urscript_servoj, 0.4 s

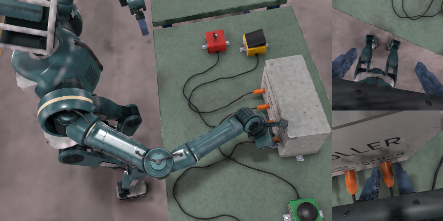R joints 71 44 -70 61 -119 64 -151, 667 -398 877, 47 -11 -87, -19 -98 2, 30. L joints 143 11 -101 83 -39 98 -110, 353 -4 1227, 0 0 -100, 0 -100 0, 110. Torso joints 362. Base. Camera 345 -785 1945, 0 51 -86, 95 -26 -16
servoj([1.2424, 0.7761, -1.2201, 1.0698, -2.0790, 1.1141, -2.6406]) # right
rq_move(186) # right
servoj([2.4898, 0.1933, -1.7612, 1.4427, -0.6822, 1.7040, -1.9181]) # left
rq_move(0) # left
set_torso([0.362])
set_base([0.000, 0.000, 0.0000])

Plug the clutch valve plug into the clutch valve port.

servoj([1.2590, 0.8146, -1.2167, 1.1489, -2.0772, 1.1585, -2.6089]) # right
rq_move(175) # right
servoj([2.4904, 0.1937, -1.7608, 1.4439, -0.6819, 1.7037, -1.9174]) # left
